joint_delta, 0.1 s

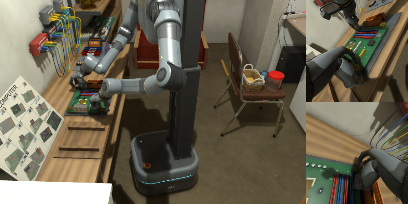R joints 19 18 -59 87 -11 -90 102, 503 -82 30, 0 -1 -100, 76 -65 0, 13, tips 13 26 107, 26 67 109, 6 44 66, -13 41 59. L joints 8 63 -63 118 14 -30 33, 393 153 29, 0 0 -100, -72 69 0, 13, tips 21 -26 107, 26 -67 109, 6 -44 65, -13 -41 58. Torso joints 762. Base. Camera 364 1248 872, -18 -78 -60, -97 23 0

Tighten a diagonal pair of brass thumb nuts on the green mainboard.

R500500500500500501500502t504499501i501502499m500500506r500499506 L500499500500500499500501t498501500i500499500m500500506r500501506 B500500500
